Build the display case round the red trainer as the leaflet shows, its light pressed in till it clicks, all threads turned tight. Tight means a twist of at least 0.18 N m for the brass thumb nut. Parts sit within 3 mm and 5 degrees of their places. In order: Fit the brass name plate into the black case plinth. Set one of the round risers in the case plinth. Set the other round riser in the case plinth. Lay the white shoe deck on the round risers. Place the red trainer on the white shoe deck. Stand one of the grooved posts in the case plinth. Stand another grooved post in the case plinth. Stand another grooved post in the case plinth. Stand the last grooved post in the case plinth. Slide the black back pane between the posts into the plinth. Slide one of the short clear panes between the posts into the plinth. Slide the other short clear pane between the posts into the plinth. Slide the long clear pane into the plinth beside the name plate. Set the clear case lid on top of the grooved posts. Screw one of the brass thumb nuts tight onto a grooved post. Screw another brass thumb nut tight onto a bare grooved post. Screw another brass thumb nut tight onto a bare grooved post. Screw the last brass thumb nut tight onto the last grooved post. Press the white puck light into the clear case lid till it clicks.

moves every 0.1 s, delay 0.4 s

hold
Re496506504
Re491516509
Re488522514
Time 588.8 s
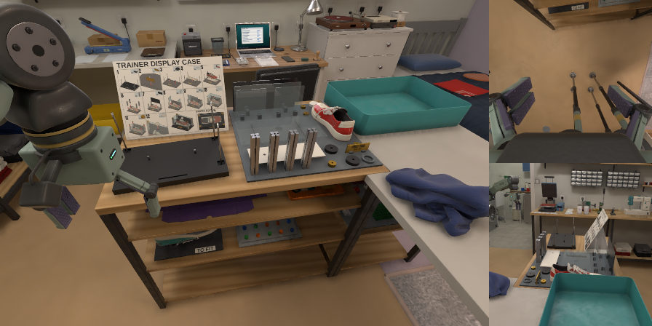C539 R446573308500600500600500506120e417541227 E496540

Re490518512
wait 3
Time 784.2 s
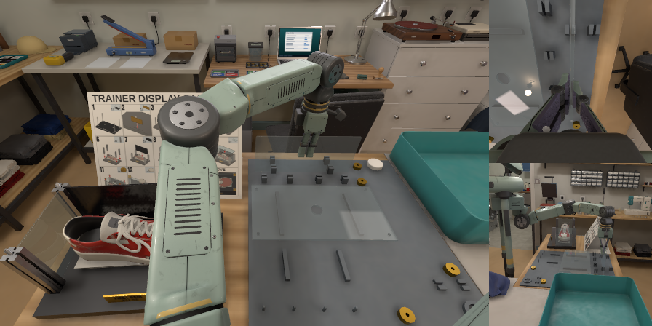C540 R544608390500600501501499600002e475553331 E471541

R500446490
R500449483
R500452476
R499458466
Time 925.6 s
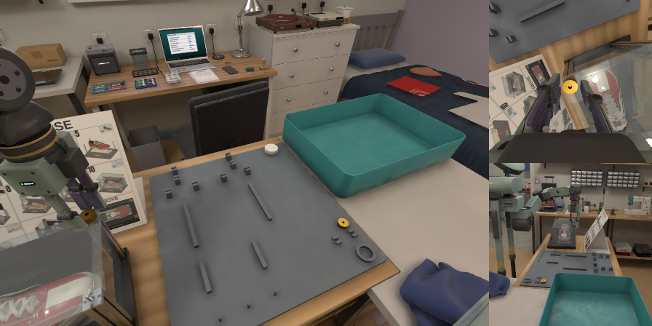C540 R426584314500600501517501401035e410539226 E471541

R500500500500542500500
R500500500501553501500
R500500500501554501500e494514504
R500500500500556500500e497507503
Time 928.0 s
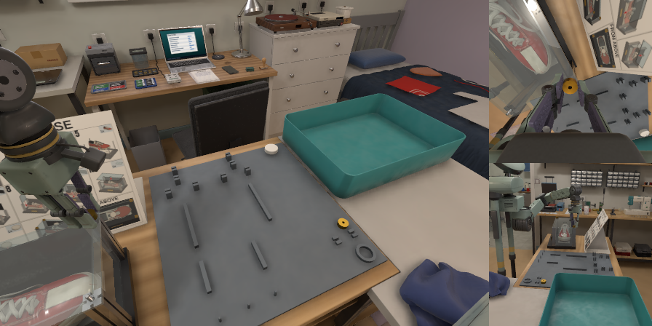C540 R426584314500600500511500599024e406547230 E471541

R499499499500551500500e499502500
R499499499500532500500
hold
hold
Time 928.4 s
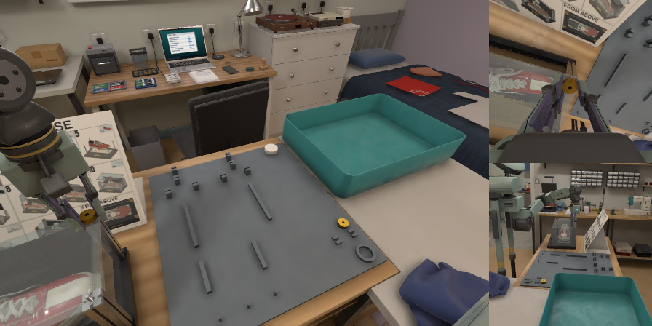C540 R426584314500600500579500561024e406548230 E471541

R499499499500500500500
hold
hold
R499500499500498500511
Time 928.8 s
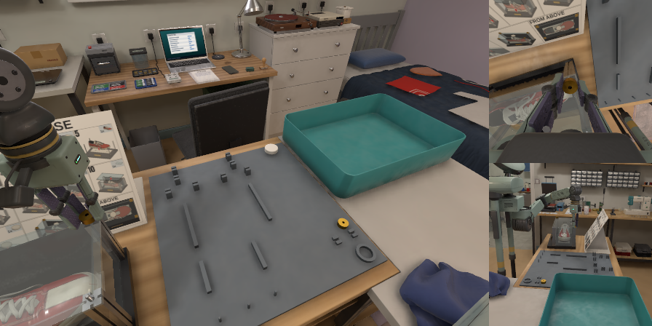C541 R426584314500600500599500516024e405549230 E471541

R499500499500494500500
R499500499500476500500
R500500500500457500500
R500500500500447500500e514472490
R500500500500444500500e510480493
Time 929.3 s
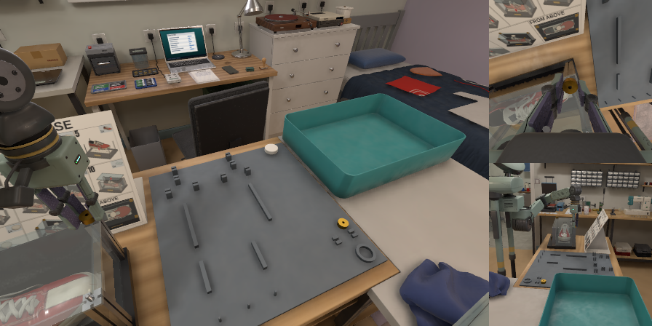C540 R426584314500600500599500517026e405549230 E471541

R500500500500445499500e506489496
R500500501500445499500e501498500
R500500500500446500500e502497499
R500500500500446500500e501498500
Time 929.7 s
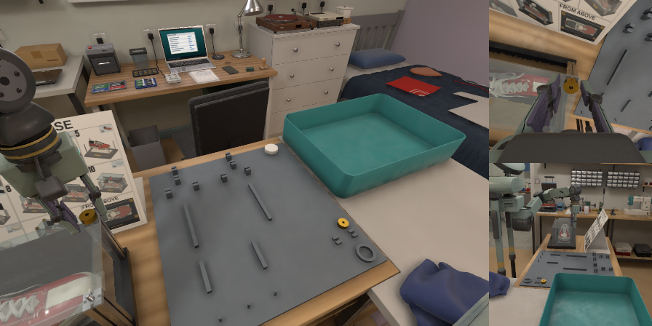C540 R426584314500600500571500571035e409542227 E471541

R500500500500446499500e498503501
R500500500500445499500e499502500
R500500500500446500500e501499500
R500500500499445500500e499502501
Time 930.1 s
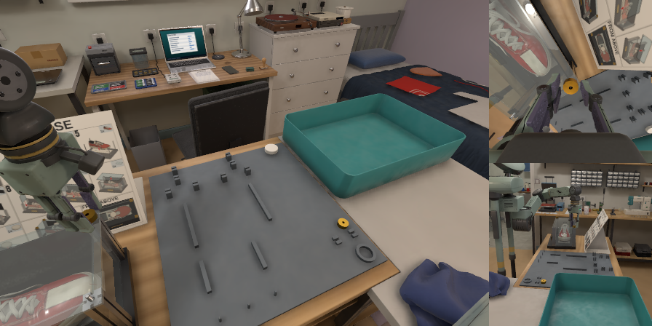C540 R426584314500600500488500599035e410539226 E471541

R500500500500445499500e500500500
R500500500500445499500e500500499
R500499500500445500500e500499500
R500500500500445500500e500500500
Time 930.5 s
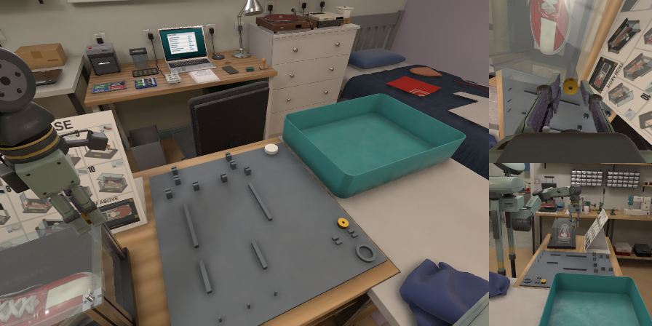C540 R426584314500600500428500569035e410539226 E471541

R500500500500446500500e500500500
R500500500499446499500e500500500
R500500500500446499500e500500501
R500500500500445500500e499502500
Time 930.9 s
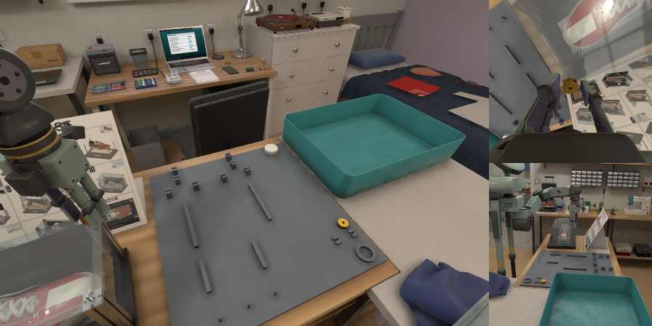C540 R426584314500600501401500485035e410539226 E471541

R500500500500445500500e499502500
R500500500500446499500e502497499
R500500500500445499500e501498500
R500500499499446500500e499502501
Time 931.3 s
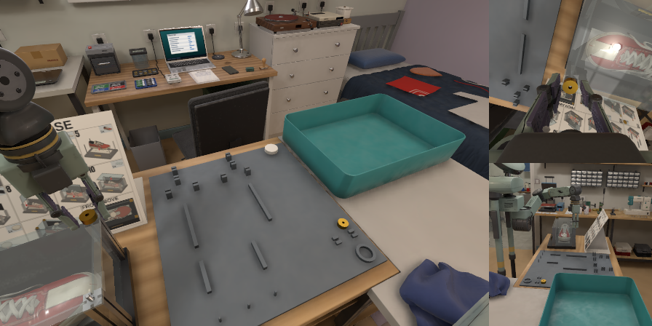C540 R426584314500600500442500419035e410540226 E471541

R500500500499445500500e500499501
R500500500500449499480e499502501
R500500500500467500500e498504501
R500501500500490500500
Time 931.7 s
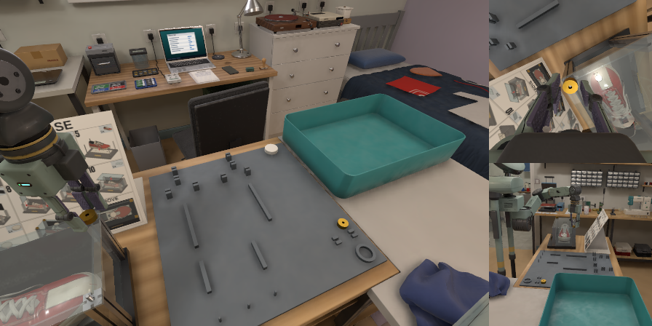C540 R426584314500600500517500401035e410539226 E471541

R500500501500518500500
R500500500500541500500
R500500500500552500500
R500500500500555500500e493514505
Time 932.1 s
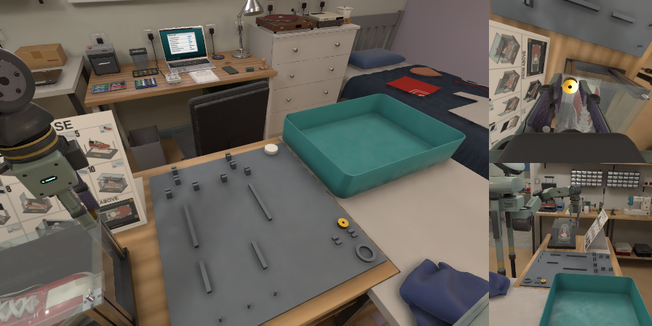C540 R426584314500600500562500421026e410540226 E471541

R500499500501554500500e497507502
R501499500501554500500e500501500
R501499500501554500500e502496497
R501499499501555500500e501498498
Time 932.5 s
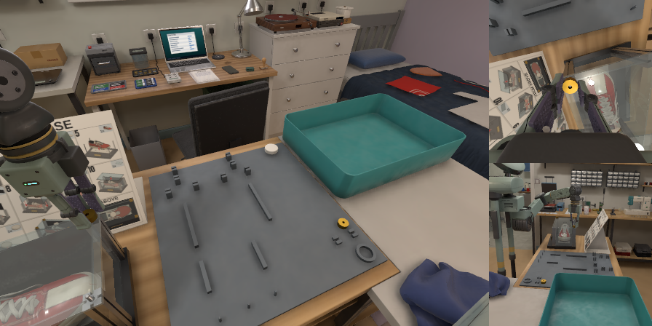C541 R426584314500600500498500400024e406548229 E471541

R501499499501554500500e500500498
R501499499500555500500e500500499
R501499499500554500500e500500500
R501499499500554500500e501498499
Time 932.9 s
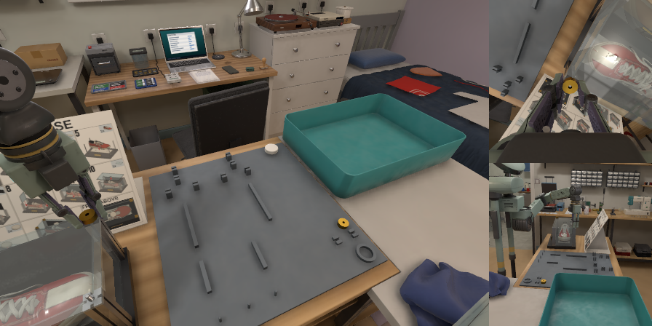C540 R426584314500600500435500424024e406547229 E471541

R500499499500555500500e500500499
R500499498500554500500e500501499
R500499498500553501500e501498499
R500499498500553501500e499502500
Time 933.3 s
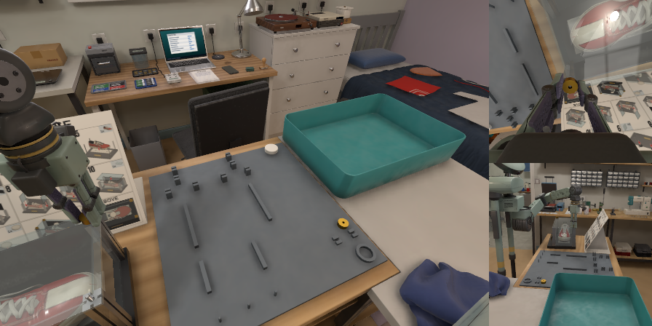C541 R426584314500600500400500504024e406547229 E471541

R500499498500553501500e500500499
R499499498500553501500e500500499
R499499498500554501500e501498498
R499499498501552501500e501499498
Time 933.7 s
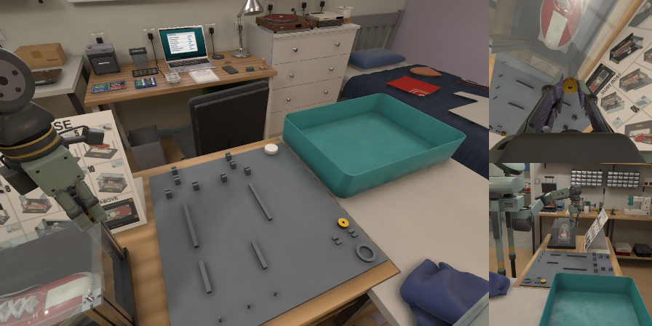C541 R426584314500600500426500567024e406548229 E471541

R499499499501544501500e502496497
R499499499500531501500
R499499499500516500500
hold
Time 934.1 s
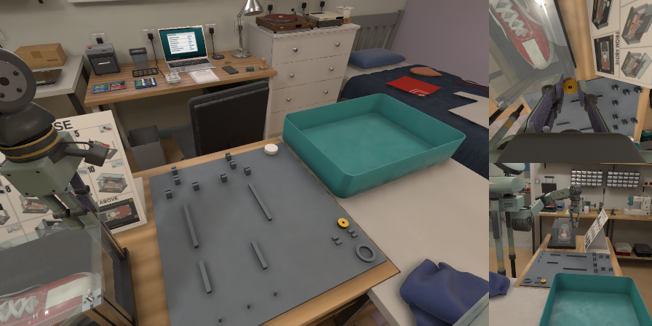C541 R426584314500600500504500600024e406548229 E471541

hold
R499499499500513501500e502495497
R499499499501523501500e504492496
R499499499500518500500
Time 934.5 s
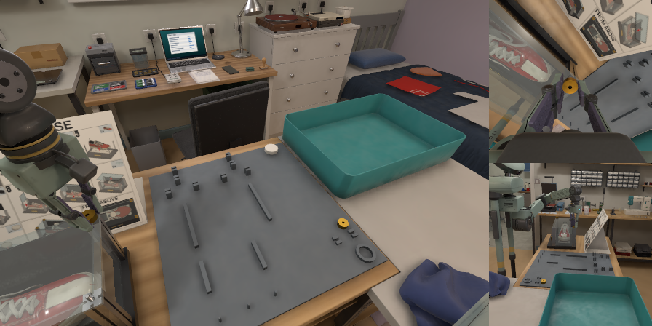C541 R426584314501600500533500594024e406549230 E471541

R499499499500507500500
hold
hold
R498499500500509501500
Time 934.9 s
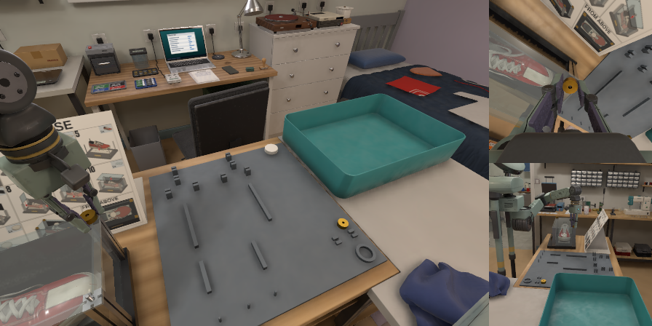C540 R426584314500600500552500585024e406547229 E471541

R498499500500517501500
R498499500501514500500
hold
hold
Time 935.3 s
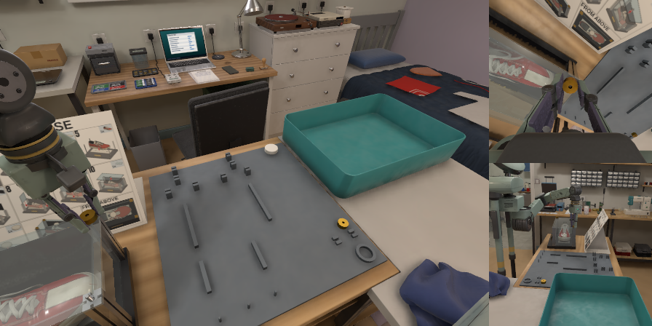C540 R426584314500600500557500582024e406548229 E471541

R500500500500500500500
hold
hold
hold
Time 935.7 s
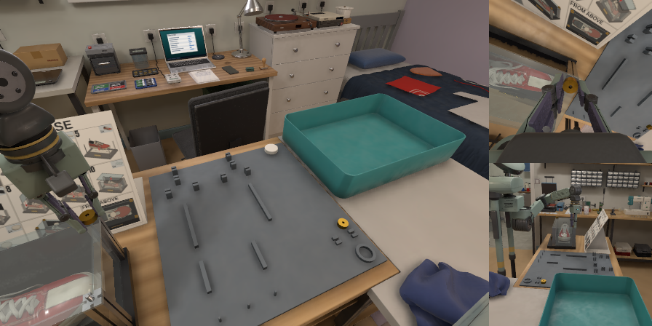C540 R426584314501600500566500575024e405550230 E471541

R500500500500500500512
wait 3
R500499500
R499490500
R500478500
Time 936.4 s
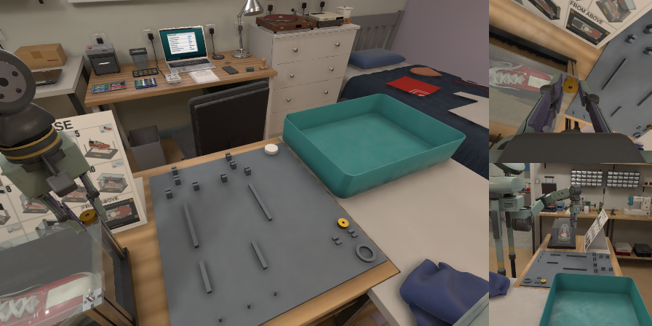C540 R426584314501600500566500575035e405550230 E471541

R507469501500495501500
R516467503500490501504
R524476505500485500500
R528491505500482500500
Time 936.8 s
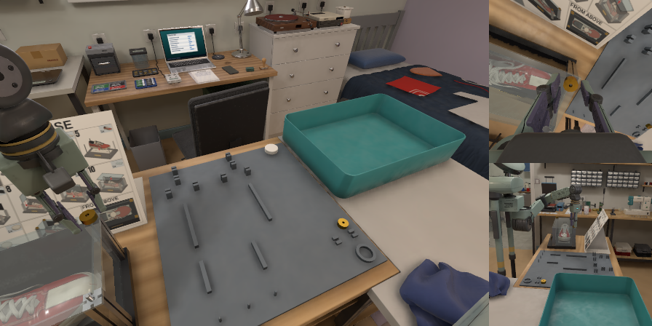C540 R426580314501600500566500575036e406548231 E471541

R530501505500481500500e510479503
R531506505500481499500e507486506
R529507505500481499500e500497512
R530508506500480499500e498501517
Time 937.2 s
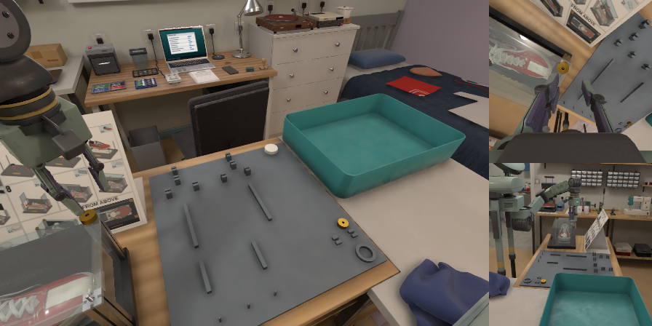C540 R435570316500600500550500587040e409538234 E471541

R530508506500481499500e498501518
R530507505500481500500e498501519
R529507505500481500500e497504523
R530507505500481499500e496507526
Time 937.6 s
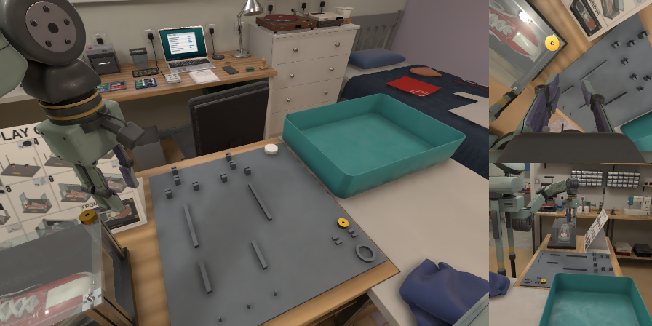C540 R448573318500600500523500597040e411534239 E471541

R530507506500481499500e499503525
R530507505500481500500e501502525
R530508505500480500500e501506529
R530508506500480499500e502504529
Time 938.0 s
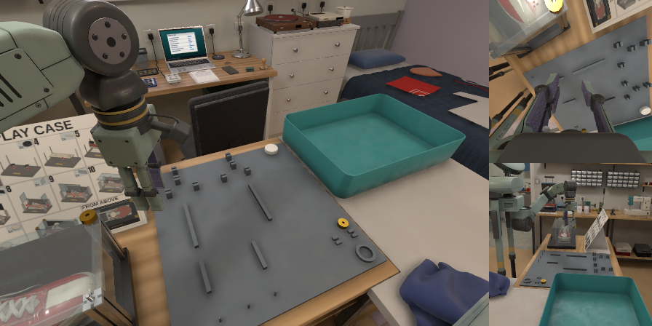C540 R459576320499600500499500600040e410535245 E471541

R530507506500480499500e504501528
R531507505500481500500e505504531
R530507505500481500500e506506532
R529507506500481499500e508503530
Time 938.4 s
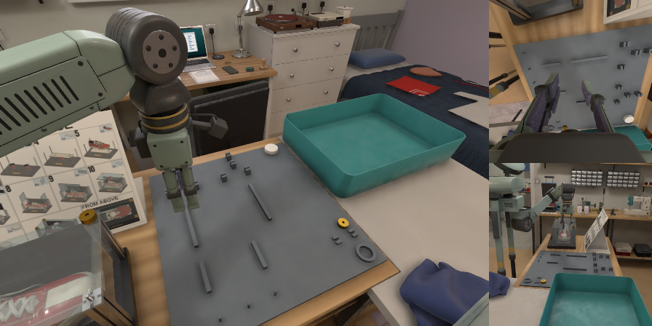C540 R473579323500600500468500595040e411536260 E471541

R529507506500481499500e509504531
R530507505500481500500e511508535
R530508505500481500500e513504531
R530508505500480499500e515504530
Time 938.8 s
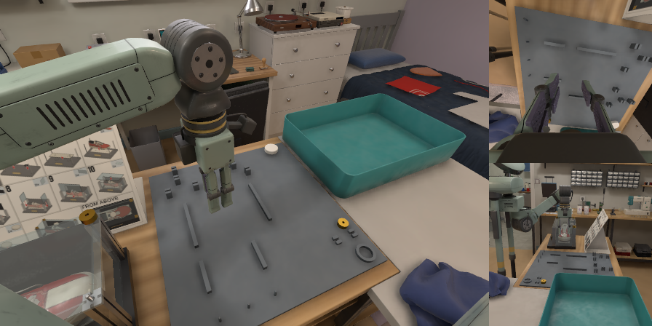C541 R486582325500600500442500582040e414537273 E471541

R530507505500480499500e517501528
R529507506500481500500e517504529
R530507506500481500500e519503528
R531507505500481500500e519506529
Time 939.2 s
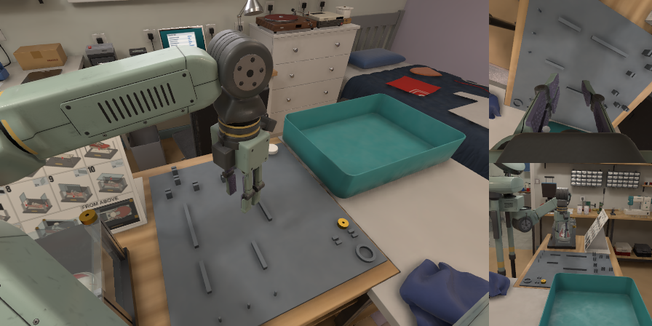C541 R497585327500600500424500565040e418539284 E471541

R530507505500481500500e521505527
R530507505500480499500e521508527
R530508505500480499500e523504524
R530507506501481500500e524502522
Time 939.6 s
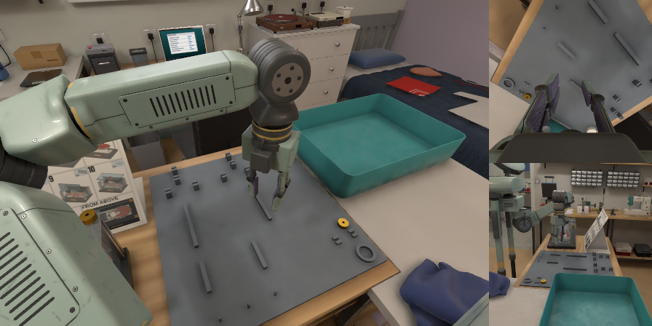C540 R512588330499600500407500538040e428540300 E471541

R530507505500481500500e525506523
R530507505500481500500e526503520
R529508505500481500500e525499516
R530507505501481500500e526505518
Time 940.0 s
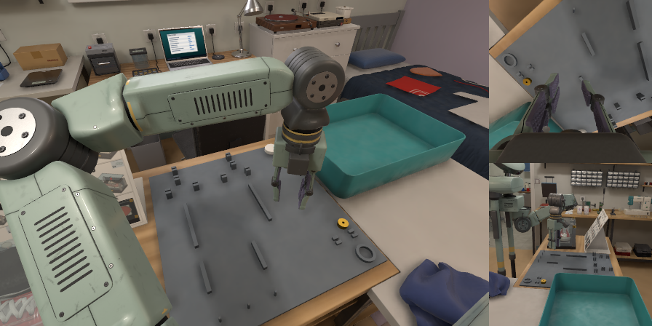C540 R523591332500600500401500513040e435542308 E471541

R530507505501481499500e525507517
R530508505500481499500e527502514
R530507506500481500500e527498511
R530507505500481500500e528507514
